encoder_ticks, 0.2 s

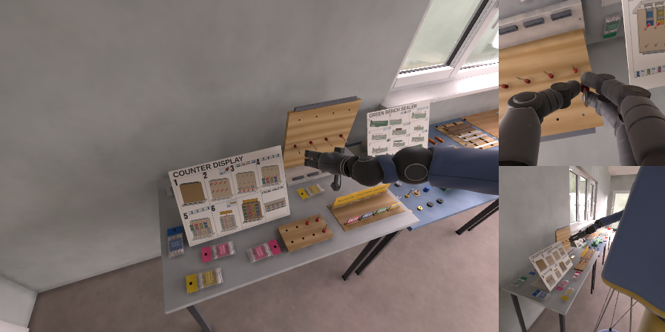R joints 85 74 -109 134 -14 -46 26, 723 -295 1033, 81 20 -55, -8 97 24, 0, tips 0 -13 176, 15 8 178, -15 11 178. Torso joints 774. Base. Camera 136 -15 1593, 71 -5 -70, -8 -100 -1
3018,2889,811,3574,1885,1526,2348,0,0,-13,176,15,8,178,-15,11,178,774,0,0,2048

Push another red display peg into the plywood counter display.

2963,2884,789,3543,2165,1546,2120,0,0,-11,176,15,7,177,-15,8,177,773,0,0,2048
